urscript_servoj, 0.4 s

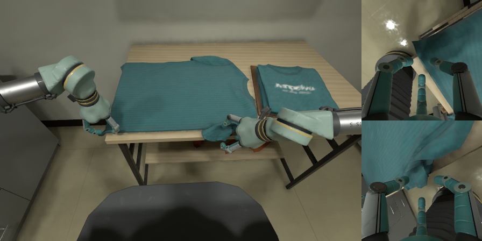R joints 91 61 -115 136 -155 59 53, 439 -191 36, 47 33 -82, -76 -32 -56, 60, tips 0 -38 147, 33 19 147, -33 19 147. L joints 82 47 -89 107 -132 102 28, 497 241 39, 8 0 -100, 100 0 8, 42, tips 0 29 147, 25 -15 147, -25 -14 147. Torso joints 306. Base. Head -3 50. Camera 102 -4 537, 64 -3 -77, -5 -100 0
servoj([1.5824, 1.0564, -2.0071, 2.3799, -2.6988, 1.0284, 0.9186]) # right
rq_move(147) # right
set_thumb([0.000, -0.038, 0.147]) # right
set_index([0.033, 0.019, 0.147]) # right
set_middle([-0.033, 0.019, 0.147]) # right
servoj([1.4364, 0.8282, -1.5555, 1.8665, -2.3090, 1.7746, 0.4962]) # left
rq_move(180) # left
set_thumb([0.000, 0.029, 0.147]) # left
set_index([0.025, -0.015, 0.147]) # left
set_middle([-0.025, -0.014, 0.147]) # left
set_torso([0.306])
set_base([0.000, 0.000, 0.0000])
set_head([-0.0517, 0.8731])

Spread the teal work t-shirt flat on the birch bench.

servoj([1.4778, 1.0334, -1.9999, 2.3252, -2.7906, 0.9934, 0.9532]) # right
rq_move(148) # right
servoj([1.3928, 0.8213, -1.5605, 1.8484, -2.3307, 1.7339, 0.5089]) # left
rq_move(181) # left
set_middle([-0.025, -0.014, 0.146]) # left
set_head([-0.0498, 0.8734])
